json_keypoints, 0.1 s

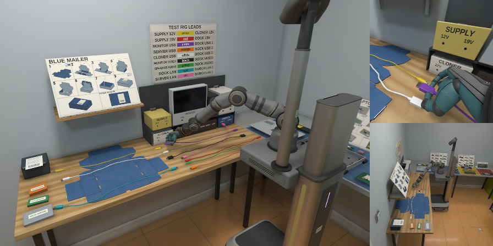R 549 418 44, -2 57 -82, 100 2 -1, 5, tips 16 26 90, 16 50 92, 5 37 53. Base. Camera -615 1001 753, 78 -47 -40, -52 -85 -1
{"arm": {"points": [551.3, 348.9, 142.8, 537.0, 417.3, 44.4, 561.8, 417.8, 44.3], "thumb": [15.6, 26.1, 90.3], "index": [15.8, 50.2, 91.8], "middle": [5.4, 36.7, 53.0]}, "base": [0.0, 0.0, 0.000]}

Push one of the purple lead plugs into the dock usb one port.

{"arm": {"points": [551.3, 349.4, 142.8, 539.4, 417.6, 44.3, 559.4, 418.0, 44.2], "thumb": [16.0, 35.3, 85.6], "index": [17.1, 41.2, 86.7], "middle": [5.4, 36.7, 52.9]}, "base": [0.0, 27.8, 0.000]}
